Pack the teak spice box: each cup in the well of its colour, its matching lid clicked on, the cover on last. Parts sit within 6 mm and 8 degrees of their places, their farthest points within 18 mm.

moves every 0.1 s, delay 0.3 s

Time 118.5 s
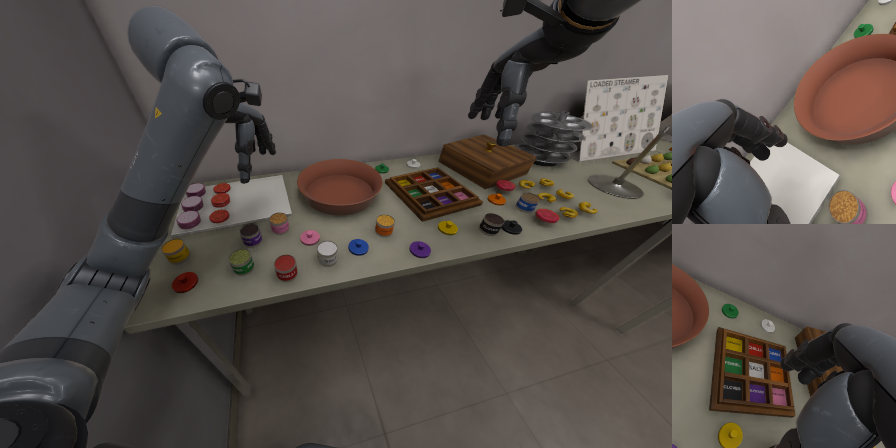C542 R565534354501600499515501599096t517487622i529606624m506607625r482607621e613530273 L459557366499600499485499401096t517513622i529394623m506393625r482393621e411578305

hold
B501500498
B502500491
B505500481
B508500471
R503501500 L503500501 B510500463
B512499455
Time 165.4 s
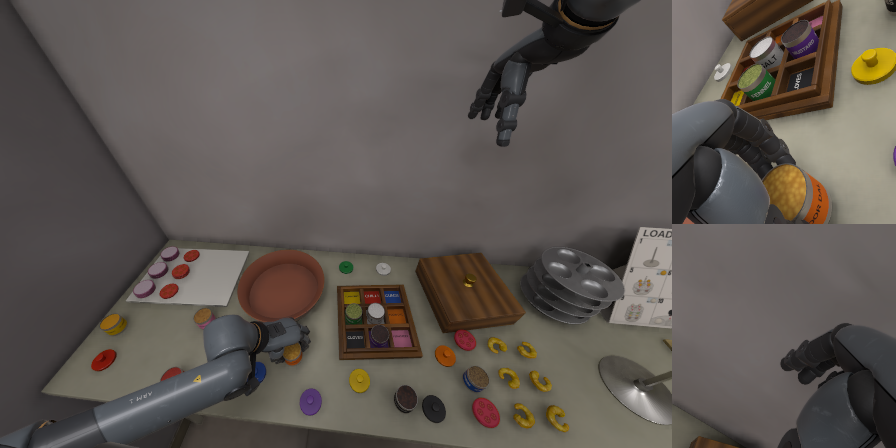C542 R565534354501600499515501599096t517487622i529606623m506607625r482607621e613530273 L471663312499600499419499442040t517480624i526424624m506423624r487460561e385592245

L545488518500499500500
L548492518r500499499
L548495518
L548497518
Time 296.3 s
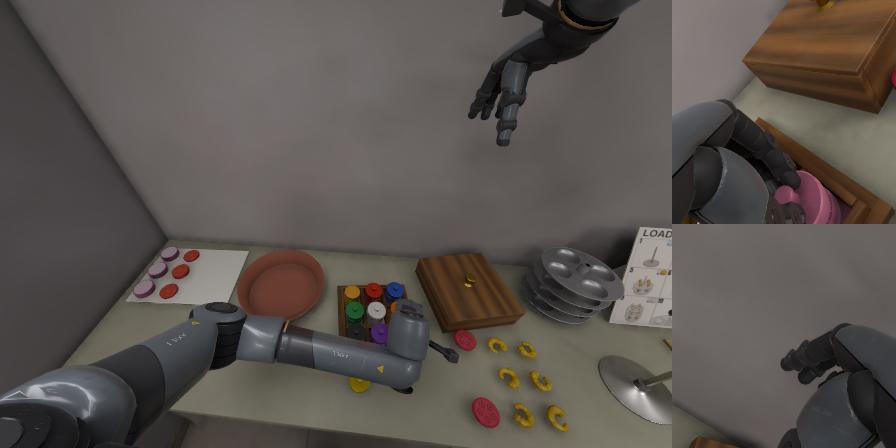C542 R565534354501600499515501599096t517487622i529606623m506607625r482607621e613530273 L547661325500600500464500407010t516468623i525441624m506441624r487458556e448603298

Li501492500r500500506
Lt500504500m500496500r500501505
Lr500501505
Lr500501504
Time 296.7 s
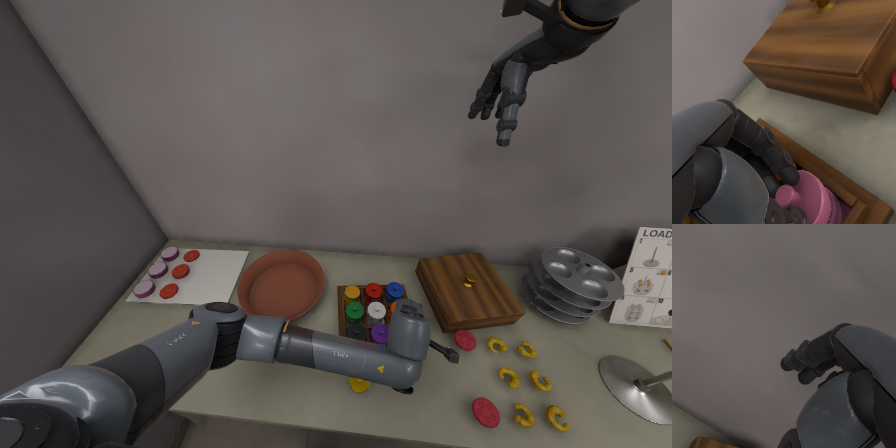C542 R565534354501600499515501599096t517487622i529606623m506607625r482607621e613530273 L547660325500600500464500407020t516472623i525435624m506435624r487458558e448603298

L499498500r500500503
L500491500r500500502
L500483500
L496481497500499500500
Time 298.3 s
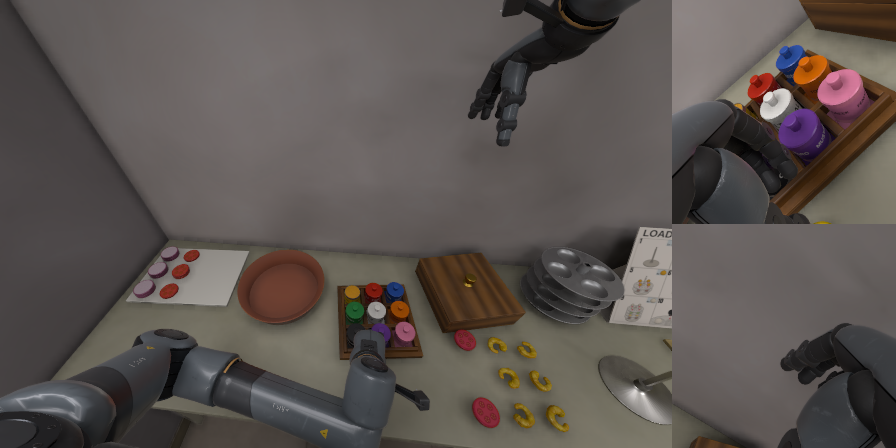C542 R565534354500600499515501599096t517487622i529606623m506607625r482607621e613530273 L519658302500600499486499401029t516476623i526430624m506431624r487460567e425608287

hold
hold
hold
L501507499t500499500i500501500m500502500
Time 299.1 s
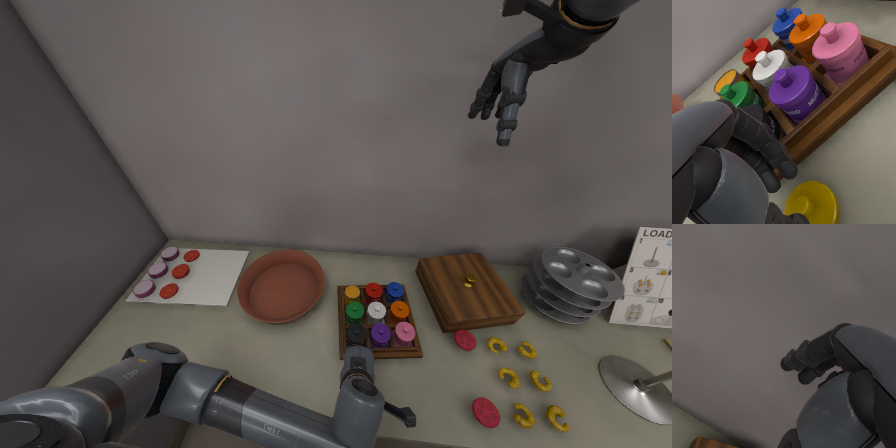C542 R565534354501600499515501599096t517487622i529606623m506607625r482607621e613530273 L515668299499600499490499401028t516475623i526431624m506432624r487460567e423610283

Lt500499501m500504501r500500501
L500502500t500498500i500504500m500505500
Lt500496500i499506500m500506500
L500501500t500496500m500506500
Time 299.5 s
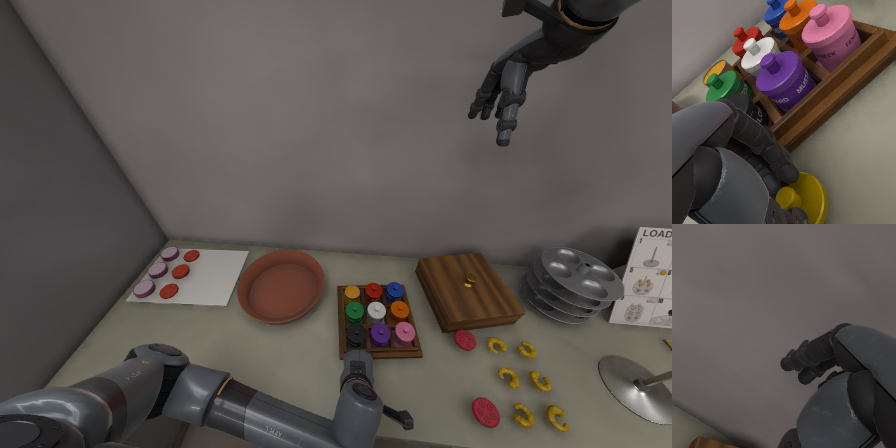C542 R565534354501600499515501599096t517487622i529606623m506607625r482607621e613530273 L515673299499600499490499401019t517471623i525436625m506436625r487460567e424610283

L500501500t500496500i499505500m500501500
Lt500501500i499506500
Lt500493498i500504499m500505498r500500499
Lt501483495i499508497m500510496r500500497
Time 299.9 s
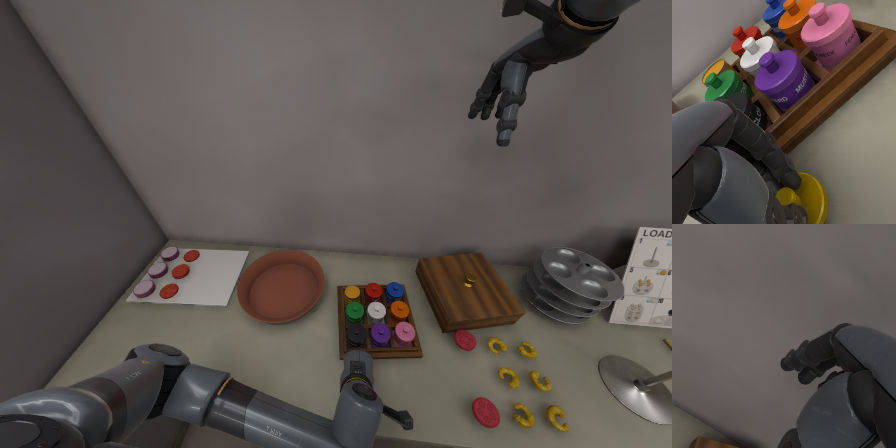C542 R565534354501600499515501599096t517487622i529606623m506607625r482607621e613530273 L515673299499600499490499401011t517469624i525441625m506441625r487460567e424610283

Lt503474490i499511495m500513494
Lt503473490i499512495m500513494r500500497
Lt503473490i499512495m500514494r500500497
L499499500t503474490m500514493r500500497
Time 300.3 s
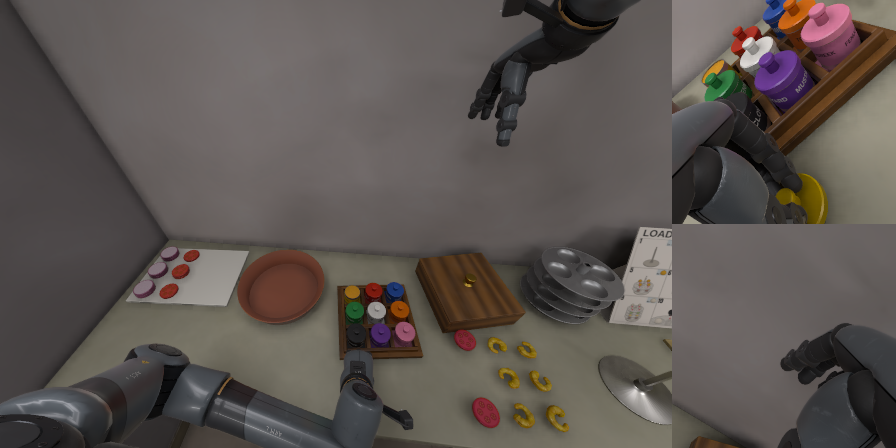C542 R565534354501600499515501599096t517487622i529606623m506607625r482607621e613530273 L515673299499600499490499401008t517468624i524444625m506443625r487460565e424610283

L500491501r500500497
L501480502t503477491i499510496m500513494r500500497
L501470506500498500500t502482494i499508497m500510496
L500464512500497500500r500499497e500494509
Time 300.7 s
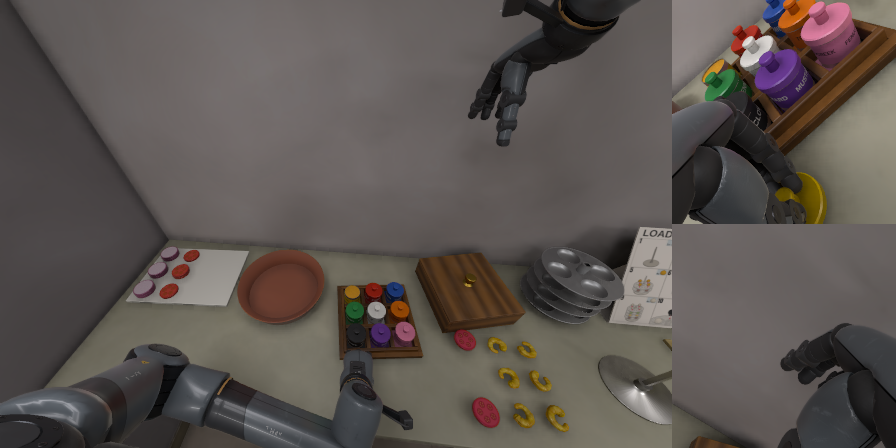C542 R565534354501600499515501599096t517487622i529606623m506607625r482607621e613530273 L514673299499600499490499401007t517466623i524444625m506443625r487460561e424610283

L499465522500496500500e501492513
L499469531500494500500e503493513
L499477538500491500500m500510495r500499499e506494511
L499483544500490500500e508493512
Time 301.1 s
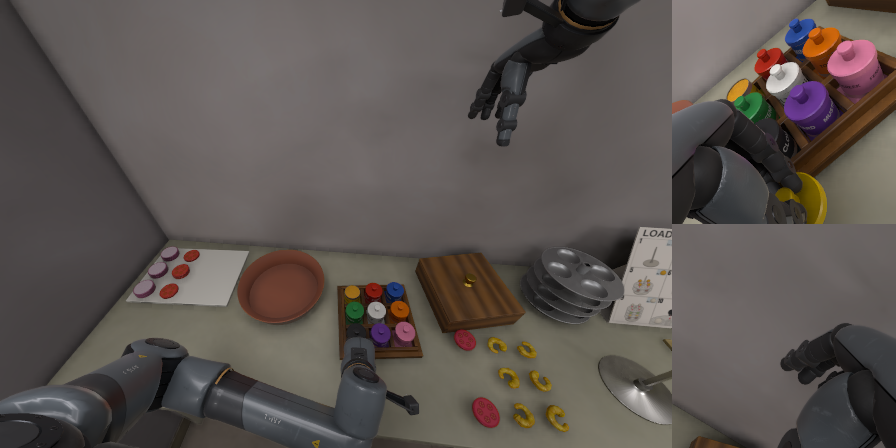C542 R565534354501600499515500599096t517487622i529606623m506607625r482607621e613530273 L515660303499600499493499400007t517467624i524444625m506443625r487459558e423609285

L498490549500489500500e509493512
L497495552501489500500e511494512
L497499554501488500500e513494513
L498501554500488500500t502478492i499509496m500511495r500499500e516494513
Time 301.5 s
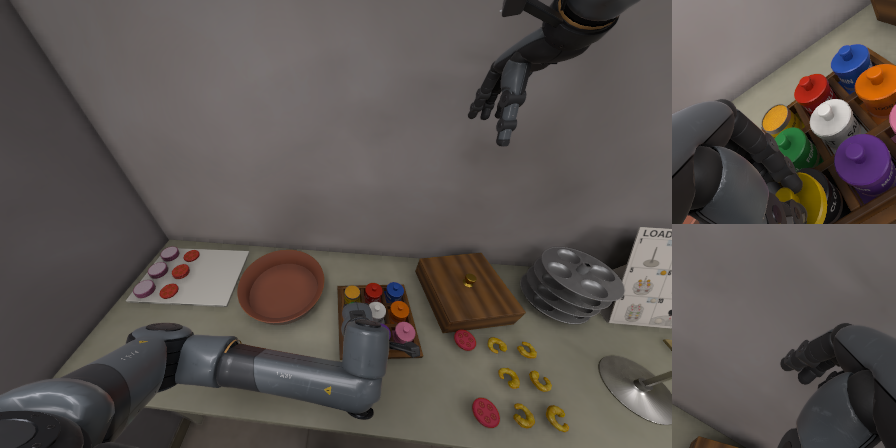C542 R565534354501600499515501599096t517487622i529606623m506607625r482607621e613530273 L514650320499600499506499400007t517467624i524444625m506443625r487458557e425606290

L498504551500489500500t502476491i499511496m500512495e517494512
L498506545501490500500t502474489i499512495m500513493e516494510
L498509532501493500500e513496507
L499511520501496500500
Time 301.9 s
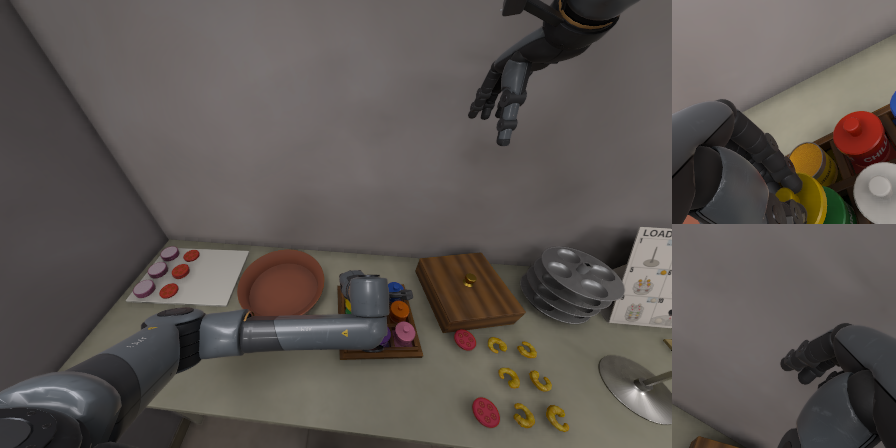C542 R565534354501600499515500599096t517487622i529606623m506607625r482607621e613530273 L513650344499600498524499403007t517467624i524444624m506443625r486457557e431603295

L500508509m500513494
Lt501481494i499508497m500510496
Lt501482494
L499500499
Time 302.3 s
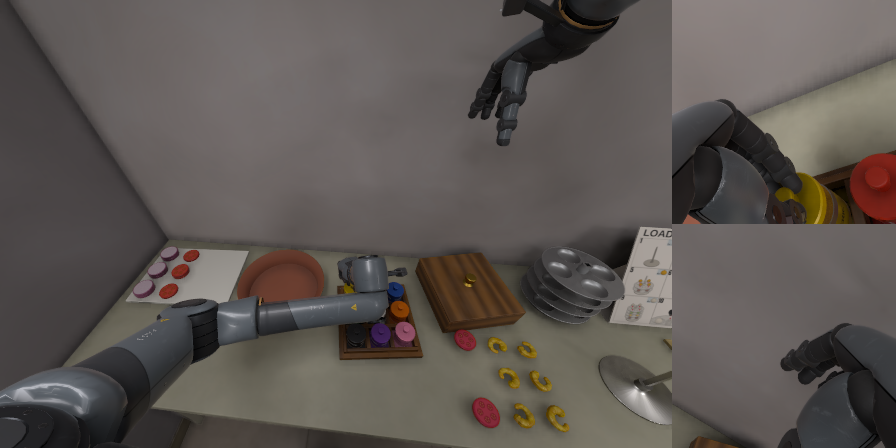C542 R565534354501600499515501599096t517487622i529606623m506607625r482607621e613530272 L513654357499600499533499406006t517466623i524444624m506443625r486457557e437601298

L499501499
L500507500
L500512501
L499513501
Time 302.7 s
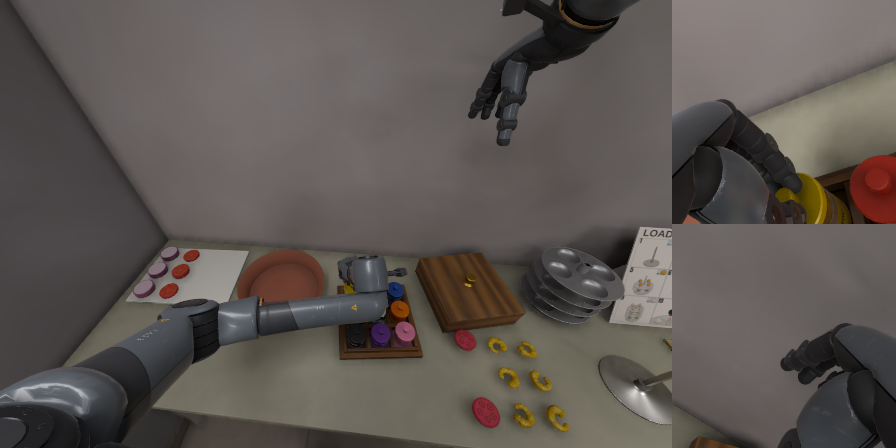C542 R565534354501600499515501599096t517487622i529606623m506607625r482607621e613530273 L513655357499600499533500406007t517467624i524444624m506443625r486457557e437601299

L500512500
L500513500
L500514499
L499518499499500500500t502480493
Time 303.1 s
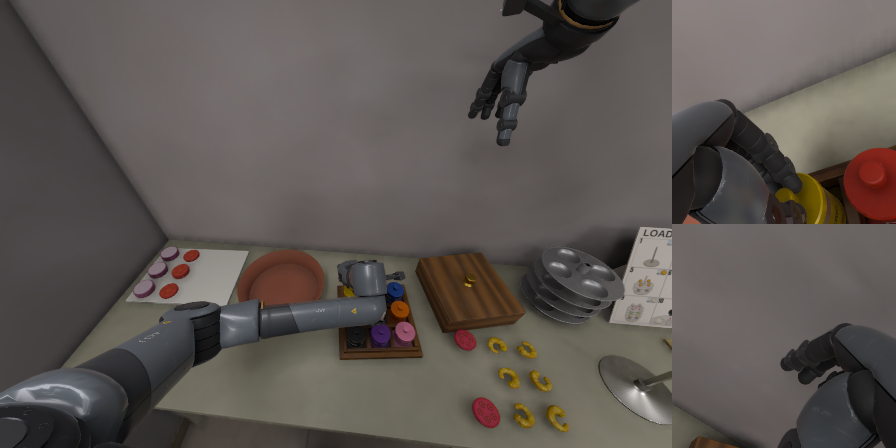C542 R565534354501600499515501599096t517487622i529606623m506607625r482607621e613530273 L512659357499600499533500406007t517467624i524444624m506443625r486457557e438602298

L499520499t503477492i499510496m500511495
L499513500t503475490i499511495m500513494
L499505500t503474490i499512495e497499501
L499500500m500514494
